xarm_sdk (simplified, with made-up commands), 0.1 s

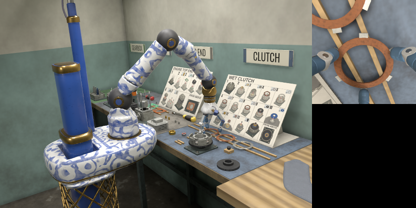R 495 -104 24, -1 0 -100, -62 79 0, 83, tips 0 -48 146, 44 25 146, -44 25 146. Base. Camera -453 -1221 580, 48 84 -27, 86 -51 -8
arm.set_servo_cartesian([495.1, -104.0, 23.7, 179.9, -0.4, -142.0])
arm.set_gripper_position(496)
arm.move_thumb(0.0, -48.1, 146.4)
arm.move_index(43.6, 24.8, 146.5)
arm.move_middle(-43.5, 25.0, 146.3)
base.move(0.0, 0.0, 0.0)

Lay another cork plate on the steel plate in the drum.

arm.set_servo_cartesian([494.5, -104.7, 27.4, 180.0, -0.4, -142.0])
arm.set_gripper_position(407)
arm.move_thumb(0.0, -34.2, 144.5)
arm.move_index(24.6, 13.9, 143.5)
arm.move_middle(-24.6, 14.0, 143.3)
base.move(0.2, -0.2, 0.0)
